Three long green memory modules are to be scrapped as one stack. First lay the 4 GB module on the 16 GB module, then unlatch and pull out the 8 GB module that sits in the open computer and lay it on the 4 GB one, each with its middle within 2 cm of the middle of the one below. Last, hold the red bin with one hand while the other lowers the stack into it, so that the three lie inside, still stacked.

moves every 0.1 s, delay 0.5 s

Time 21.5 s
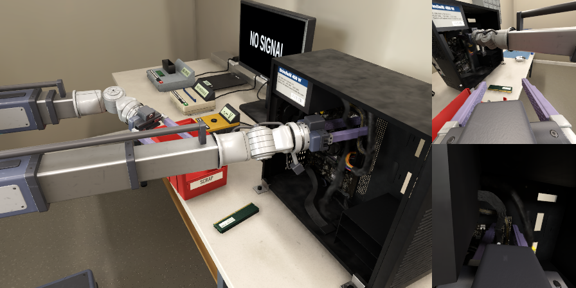C533 R585591411598492520520500402035e499595392 L476612421576527441439500421080e405595451

R493498499
hold
hold
hold
R500504500500500502500
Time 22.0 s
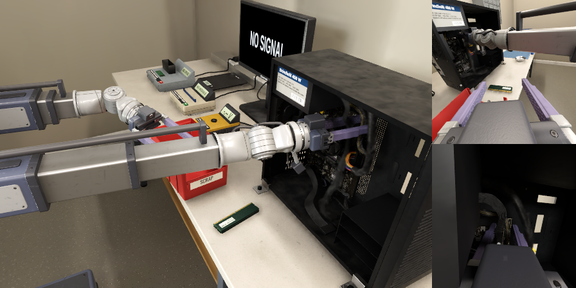C533 R584590411598491519519500402036e498595392 L477612421576527441439500421080e405595451

R500509500499500505500
R499510501499500505500
R499507501499500504500
R498504500
R497502500
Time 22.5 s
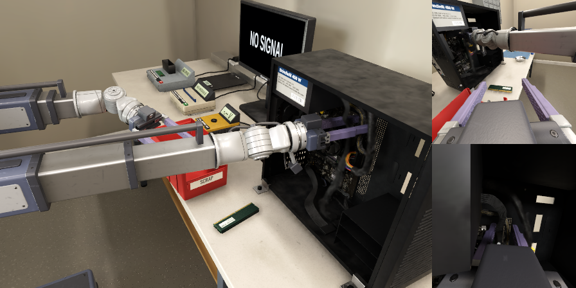C533 R583591410598492519519500402036e498595392 L477612421576527441439500421080e405595451

R495503499
R493503499499499501500
R490503499
R489504499
R489504498
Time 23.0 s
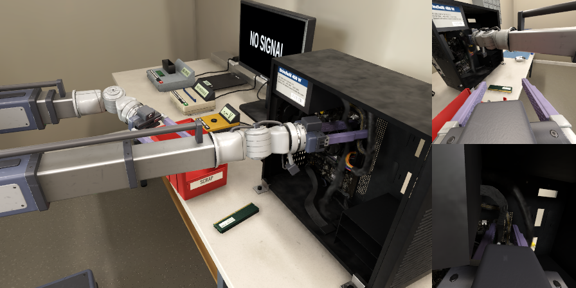C533 R583593411598497518518501402035e498595392 L476612421576527441439500421080e405595451

R489504498
R491501497
R492497498500500499500
R496493498500500497500
R500491499500500496500
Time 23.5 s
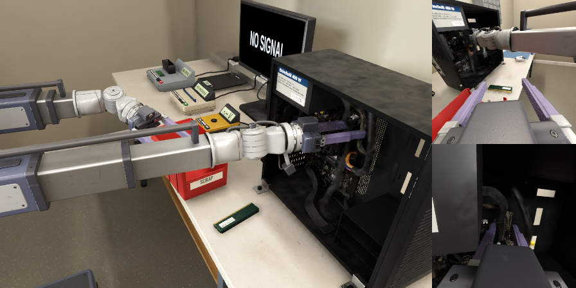C533 R580594411598497519519501402036e494595392 L476612421576527441439500421080e404595451

R502493499
hold
hold
hold
R506499502
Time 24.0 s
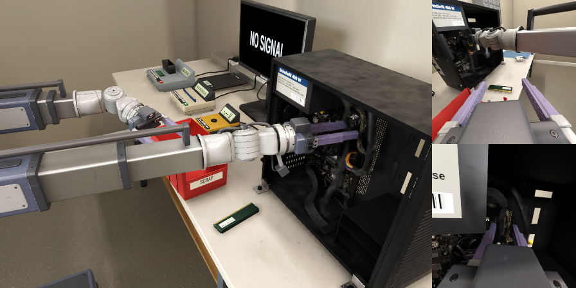C533 R577592409598495519519500402036e491595391 L477612421576527441439500421080e405595451

R512500503500500501500
R514502503
R510502503500500501500
R506504502500500502500
R502506501499500503500
